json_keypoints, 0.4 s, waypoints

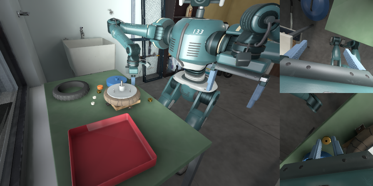R 318 -176 22, 0 0 -100, 58 81 0, 30. L 329 320 195, -2 1 -100, -1 -100 -1, 110. Base. Camera 781 415 412, -57 -64 -52, -76 65 3
{"right": {"points": [318.4, -175.5, 141.8, 303.7, -196.3, 21.8, 333.0, -155.3, 21.7]}, "left": {"points": [330.4, 318.8, 315.3, 327.9, 255.0, 194.7, 329.2, 385.0, 195.9]}, "base": [0.0, 0.0, 0.000]}

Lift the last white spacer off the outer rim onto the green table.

{"right": {"points": [335.6, -168.2, 209.6, 316.9, -184.6, 89.8, 352.8, -153.6, 89.4]}, "left": {"points": [330.3, 319.0, 315.2, 327.8, 255.1, 194.6, 329.1, 385.1, 195.8]}, "base": [-0.2, -0.1, 0.000]}
